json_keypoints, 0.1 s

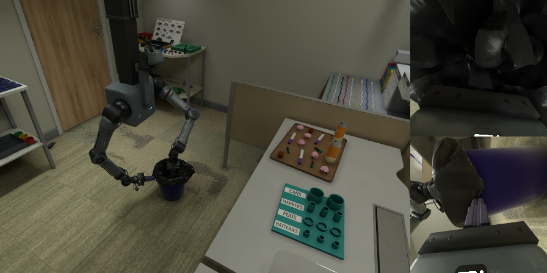R 141 -56 207, 77 63 -10, -8 -6 -100, 2. L 271 24 234, -6 -4 -100, 81 58 -8, 2. Base. Camera 1024 -1238 1581, -30 78 -56, 92 39 4
{"right": {"points": [48.6, -130.9, 219.0, 142.3, -55.2, 217.8, 140.7, -56.6, 196.4]}, "left": {"points": [278.6, 28.9, 353.9, 279.9, 29.8, 233.4, 262.2, 17.3, 235.0]}, "base": [0.0, 0.0, 0.000]}

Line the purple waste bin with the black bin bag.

{"right": {"points": [48.5, -131.0, 218.9, 142.1, -55.3, 217.3, 140.6, -56.5, 197.1]}, "left": {"points": [274.5, 27.2, 321.0, 276.9, 28.9, 200.6, 260.6, 17.3, 201.8]}, "base": [0.0, 0.1, 0.000]}
